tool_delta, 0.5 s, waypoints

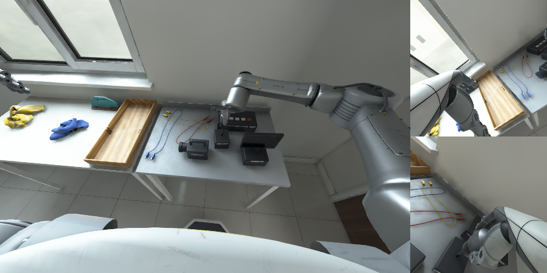R 101 528 521, 0 100 0, -2 0 100, 39, tips 13 19 134, 26 73 135, 6 76 136, -12 68 132. L -534 231 286, 0 100 0, -9 0 -100, 104, tips 9 10 133, 25 -112 135, 7 -113 135, -11 -113 131. Base. Head 5 52. Camera 741, 0 80 61, 100 0 0

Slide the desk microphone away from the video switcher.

R495408484500500500485t502533491i497480494m500487495r500500500 L500501500500500500500 B500500500
